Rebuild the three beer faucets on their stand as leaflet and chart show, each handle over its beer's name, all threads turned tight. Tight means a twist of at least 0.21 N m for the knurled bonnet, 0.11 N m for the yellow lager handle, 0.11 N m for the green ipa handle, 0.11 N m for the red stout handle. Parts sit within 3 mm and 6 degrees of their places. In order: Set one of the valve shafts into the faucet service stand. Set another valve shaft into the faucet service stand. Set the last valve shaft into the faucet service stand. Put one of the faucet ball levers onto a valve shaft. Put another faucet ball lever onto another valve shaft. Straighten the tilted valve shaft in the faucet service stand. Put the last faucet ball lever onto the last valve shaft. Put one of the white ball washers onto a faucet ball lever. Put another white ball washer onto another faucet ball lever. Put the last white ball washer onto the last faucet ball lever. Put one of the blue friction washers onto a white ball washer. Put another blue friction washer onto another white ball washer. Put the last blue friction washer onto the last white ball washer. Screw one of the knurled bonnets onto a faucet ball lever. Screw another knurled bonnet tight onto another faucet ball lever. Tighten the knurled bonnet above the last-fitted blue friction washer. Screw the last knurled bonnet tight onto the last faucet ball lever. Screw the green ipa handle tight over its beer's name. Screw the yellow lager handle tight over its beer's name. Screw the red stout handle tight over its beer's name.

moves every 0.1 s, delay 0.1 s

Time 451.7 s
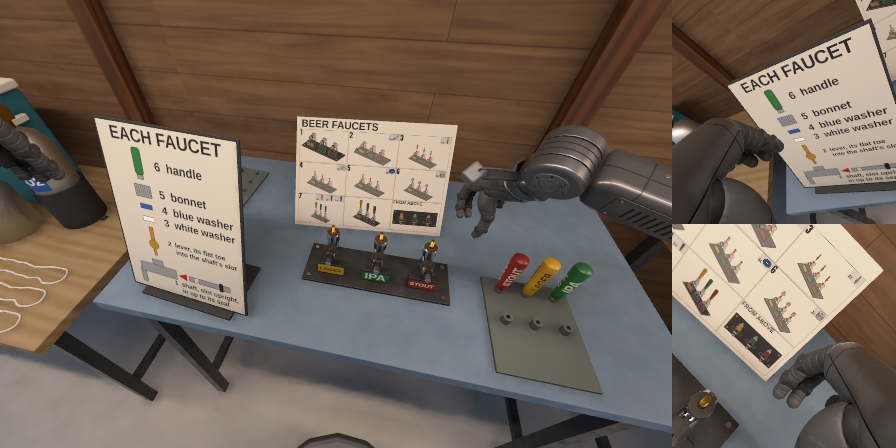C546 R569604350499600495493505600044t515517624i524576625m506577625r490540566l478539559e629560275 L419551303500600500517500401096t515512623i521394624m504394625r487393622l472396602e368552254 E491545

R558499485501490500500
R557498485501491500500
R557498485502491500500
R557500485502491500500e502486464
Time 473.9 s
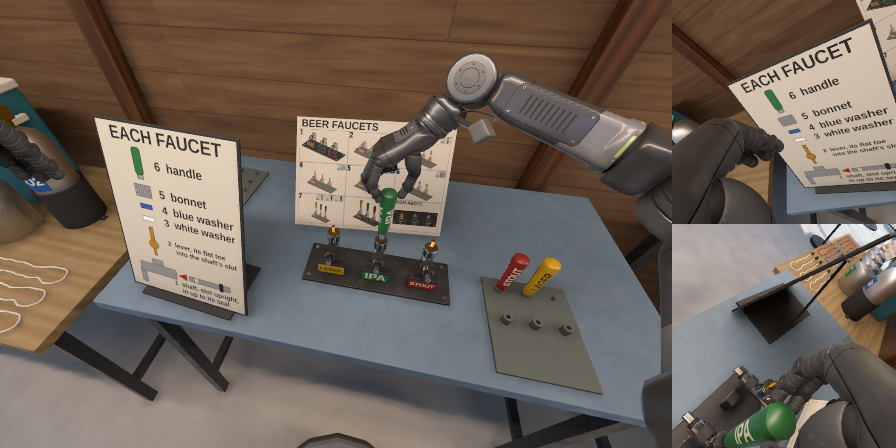C546 R525591357501600499401500485030t515524624i524570626m505569624r490543557l478541551e603554308 L419551303500600500517500401096t515512623i521394624m504394625r487393622l472396602e368552253 E491545

R500498499500449501500t500503500m501498501r500497509l501498508
R500498499500474500500t501508499i499496499m501498500r500497508
R501499498501504499500t502522493i499488497m500491497r500499504l501499504
R502500498501533499500t504535485i498482494m499485493r500500497l500501498e530499484
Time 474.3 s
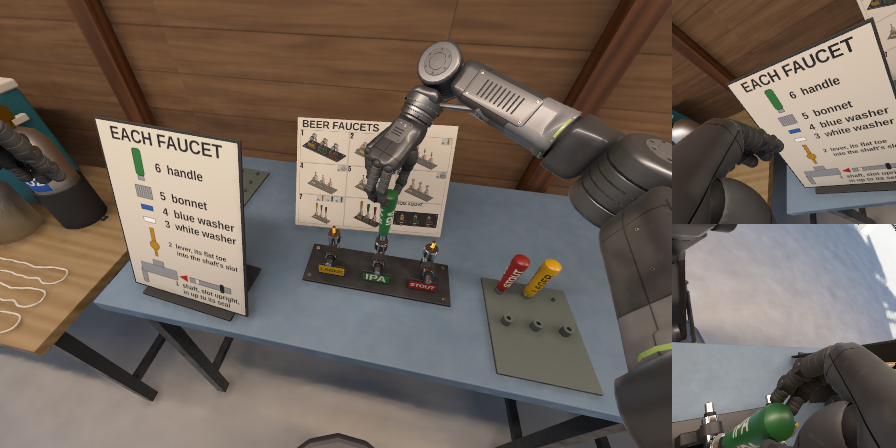C546 R525591357500600499423499437027t515526624i523569625m506568625r490540565l479539558e589555317 L419551303500600500517500401096t515512623i521394624m504394625r487393622l472396602e368552252 E491545

R502500498501552500500t504533486m499486494r500500497l501500497
R502499498500560500500t505535485i497481494m500486494r500500497l501500498
R501499498500560500500t506532487m500487495r500500497l501501498e538491471
R500500498500556501500t506528489i498484495m500488496l500500498
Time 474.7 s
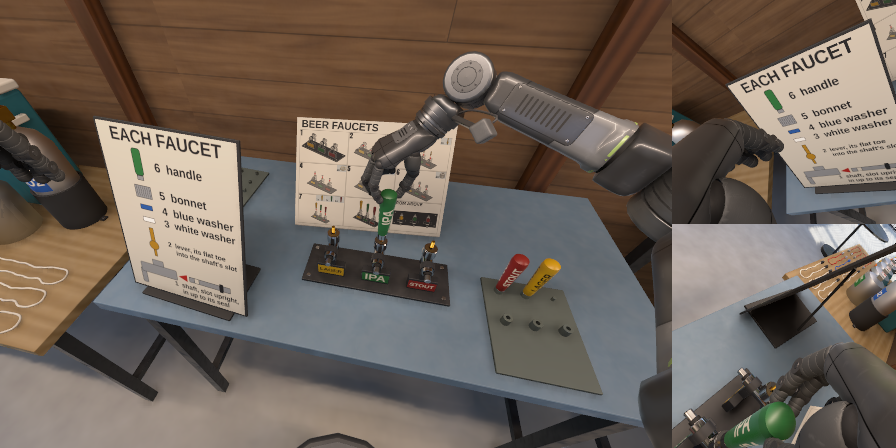C546 R525591357501600499400501499023t513529623i524568625m505566624r490541561l479540555e601554309 L419551303500600500517500401096t515512623i521394624m504394625r487393622l472396602e367552253 E491545

R499500498501552501500t505522493i498487497m500491498r500501497l500500498
R499500498501549500500t504517495i498490498m501495499l500500498
R499500498500548500500t504512497i498493498m501497499r500501498l500501498
R499501498500548500500t504507499i499495499m501499500r500501498
